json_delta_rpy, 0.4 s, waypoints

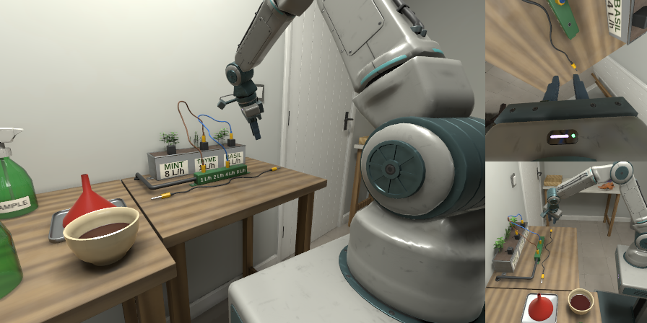R 622 -110 1021, 16 -39 -91, 92 -27 28, 27. Base. Camera -54 315 1117, 85 -46 -24, -48 -88 0

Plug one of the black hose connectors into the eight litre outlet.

{"arm": {"position": {"x": 22.4, "y": -49.6, "z": -62.7}, "rotation": {"roll": -17.1, "pitch": 15.0, "yaw": 13.4}}}
